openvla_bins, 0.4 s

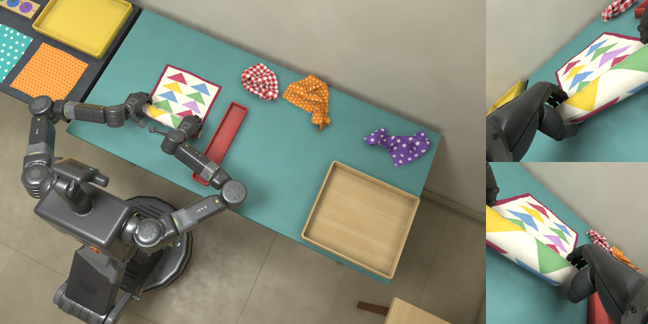R -228 -142 1693, 5 15 99, 42 -90 12, 49, tips 15 15 124, 21 79 125, 4 79 126, -13 78 122, -28 75 109. L -424 -232 1718, 5 16 99, -42 90 -12, 49, tips 15 -15 124, 21 -79 125, 4 -79 125, -13 -79 122, -28 -75 110. Base. Camera 1626, 1 -28 -96

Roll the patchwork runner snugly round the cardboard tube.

130 125 130 101 116 131 91 128 128 128 128 128 128 128 128 128 128 128 128 128 128 128 129 125 130 101 115 131 90 128 128 128 128 128 128 128 128 128 128 128 128 128 128 128 128 128 128
